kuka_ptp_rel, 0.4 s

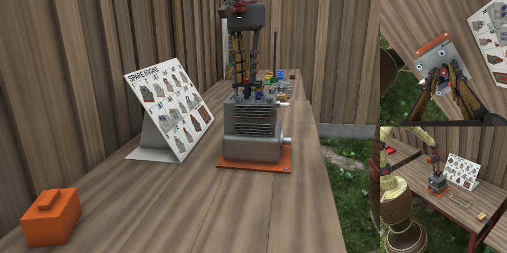R joints 20 4 34 101 0 40 99, 488 -169 245, -1 0 -100, 87 -49 -1, 25. Torso joints 271. Base. Camera 390 629 381, 31 -89 -33, -95 -30 -7

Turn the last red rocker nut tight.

PTP_REL {A1 -0.05, A2 -0.57, A3 -0.57, A4 0.03, A5 -0.19, A6 1.12, A7 -24.14}
